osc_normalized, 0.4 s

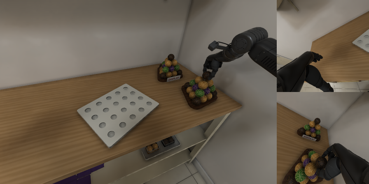R 552 -504 152, 0 0 -100, 97 -25 0, 25, tips 15 18 124, 15 72 126, 7 45 63, -10 42 56, -22 42 51. L 317 281 243, 0 0 -100, -88 -48 0, 96, tips 15 12 123, 21 -106 124, 4 -106 125, -13 -107 122, -28 -104 102. Base. Head -15 33. Camera 138 -23 453, 75 -21 -63, -25 -97 3

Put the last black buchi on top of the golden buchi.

[0.007, 0.012, 0.003, 0.000, 0.000, 0.000, 0.79, 0.000, 0.000, 0.000, 0.000, 0.000, 0.000, 0.000, 0.000, 0.000, 0.000, 0.000, 0.000, 0.000, 0.000, 0.000, 0.000, 0.000, 0.000, 0.000, 0.000, 0.000, -1.00, 0.000, 0.000, 0.000, 0.000, 0.000, 0.000, 0.000, 0.000, 0.000, 0.000, 0.000, 0.000, 0.000, 0.000, 0.000, 0.000, 0.000, 0.000, 0.000, 0.000]
